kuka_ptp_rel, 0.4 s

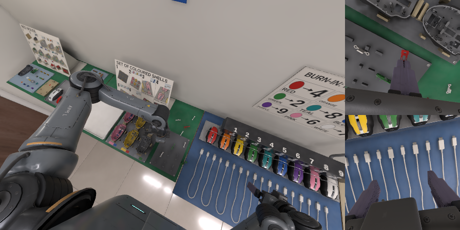R joints -16 -8 28 138 38 -106 -65, 296 -404 147, 34 0 -94, 0 -100 0, 94. L joints 77 35 -109 116 -70 -21 97, 340 149 69, 0 0 -100, 95 30 0, 1. Torso joints 505. Base. Head 25 66. Camera 214 25 795, 37 17 -91, 42 -91 0

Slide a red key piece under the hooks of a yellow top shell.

R: PTP_REL {A1 0.10, A2 0.19, A3 0.10, A4 0.02, A5 -0.03, A6 -0.20, A7 0.05}
L: PTP_REL {A1 1.87, A2 14.22, A3 1.92, A4 -2.30, A5 1.31, A6 4.15, A7 16.70}
L: GRIP(0.0)
